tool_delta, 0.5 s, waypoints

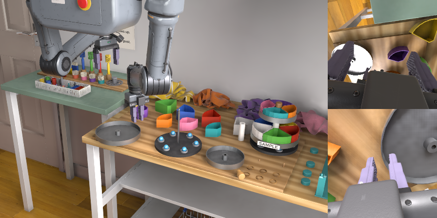R -110 761 1600, 1 100 0, -84 1 -54, 24. L -256 572 1779, 0 100 0, 73 0 69, 94. Base. Camera 830, 0 41 91, 100 -1 0

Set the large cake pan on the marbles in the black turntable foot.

R501499527499500500500 L500500500 B500500500
